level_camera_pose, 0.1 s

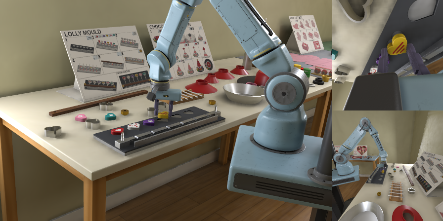R 5 479 1302, 0 100 0, 100 0 -7, 38. Base. Camera 1303, 2 34 94, 100 -7 0
R501620575500600500600500493038 B500500500

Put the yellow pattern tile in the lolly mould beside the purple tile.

R501620575500600500600500493030
